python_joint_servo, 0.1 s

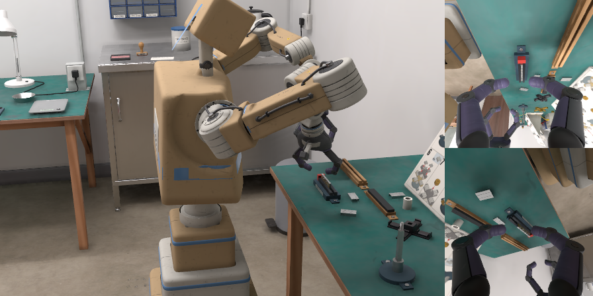R joints 125 30 -99 138 -63 4 62, 325 -120 110, 24 28 -93, -76 64 0, 40, tips 0 -29 130, 0 27 131. L joints 121 24 -105 108 -53 23 3, 377 61 116, 0 -40 -92, 100 0 -1, 30, tips 0 24 130, 0 -23 130. Torso joints 385. Base. Camera -156 -1520 729, 14 93 -35, 99 -16 -2
right.servo_j([2.184, 0.525, -1.729, 2.415, -1.105, 0.074, 1.084])
right.gripper.move(0.040)
right.move_thumb(0.000, -0.029, 0.130)
right.move_index(0.000, 0.027, 0.131)
left.servo_j([2.104, 0.411, -1.834, 1.886, -0.926, 0.402, 0.060])
left.gripper.move(0.030)
left.move_thumb(0.000, 0.024, 0.130)
left.move_index(0.000, -0.023, 0.130)
torso.move(0.385)
base.move(0.000, 0.000, 0.000)

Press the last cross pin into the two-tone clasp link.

right.servo_j([2.196, 0.598, -1.719, 2.480, -1.100, 0.066, 1.083])
right.move_index(0.000, 0.028, 0.131)
left.servo_j([2.104, 0.410, -1.834, 1.885, -0.927, 0.402, 0.060])
